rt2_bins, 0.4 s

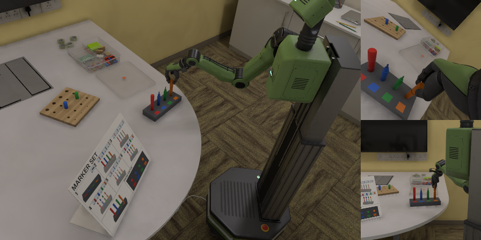R 565 -300 140, 1 0 -100, 88 -47 1, 11, tips 15 32 124, 24 57 126, 7 59 125, -10 43 56. Base. Camera 509 1125 1247, -1 -71 -70, -99 -7 8

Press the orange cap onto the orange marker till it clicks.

0 126 129 117 128 128 131 255 128 128 128 128 128 128 128 128 128 128 128 128 128 128 128
